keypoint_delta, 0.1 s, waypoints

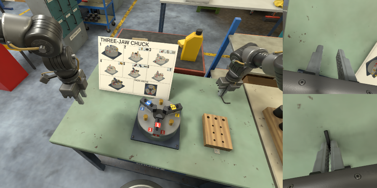R 465 635 503, 0 100 0, 100 0 4, 6. L -252 475 353, 0 100 0, 7 0 100, 27. Base. Camera 648, 0 78 62, 100 0 0

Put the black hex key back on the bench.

R501501500465499498533499501 L500500501499500498500500498 B500500500
